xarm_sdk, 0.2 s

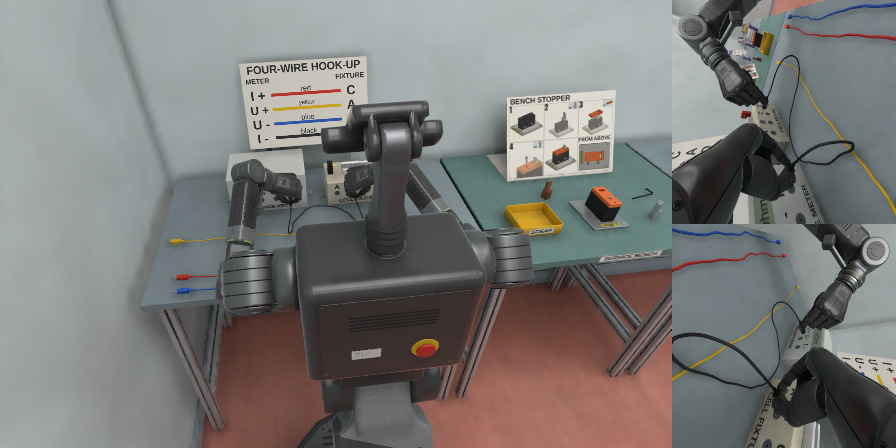R 591 -45 99, 52 1 -86, -1 100 0, 3, tips 16 33 124, 16 57 126, 7 45 65, -10 43 57, -22 42 52. L 589 163 98, 53 0 -85, -1 100 0, 2, tips 15 -35 124, 16 -59 126, 7 -44 65, -10 -42 58, -21 -41 52. Base. Camera -481 127 892, 76 -8 -65, -12 -99 -2
right.set_servo_cartesian([591.4, -45.1, 98.5, 179.9, 31.1, -179.4])
right.set_gripper_position(25)
right.move_thumb(15.7, 33.0, 124.1)
right.move_index(16.2, 56.8, 125.7)
right.move_middle(6.6, 44.9, 65.1)
right.move_ring(-10.1, 42.7, 57.3)
right.move_little(-21.6, 41.7, 51.9)
left.set_servo_cartesian([589.3, 162.6, 97.7, -180.0, 32.1, -179.6])
left.set_gripper_position(16)
left.move_thumb(15.3, -34.7, 124.3)
left.move_index(16.2, -58.8, 125.8)
left.move_middle(6.7, -44.2, 64.6)
left.move_ring(-10.1, -42.0, 57.5)
left.move_little(-21.5, -40.8, 52.2)
base.move(0.0, 0.0, 0.0)

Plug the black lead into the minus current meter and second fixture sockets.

right.set_servo_cartesian([599.6, -46.2, 78.1, 180.0, 31.3, -179.1])
right.set_gripper_position(0)
right.move_thumb(17.1, 40.2, 122.3)
right.move_index(17.1, 50.3, 123.7)
right.move_middle(6.6, 44.9, 65.2)
right.move_ring(-10.1, 42.7, 57.2)
right.move_little(-21.8, 41.8, 51.2)
left.set_servo_cartesian([597.5, 163.1, 78.0, -179.9, 31.8, -179.5])
left.set_gripper_position(2)
left.move_thumb(16.2, -40.7, 122.5)
left.move_index(16.9, -52.5, 123.7)
left.move_middle(6.7, -44.2, 64.8)
left.move_ring(-10.2, -42.0, 57.4)
left.move_little(-21.2, -40.8, 52.2)
base.move(0.0, 0.1, 0.0)
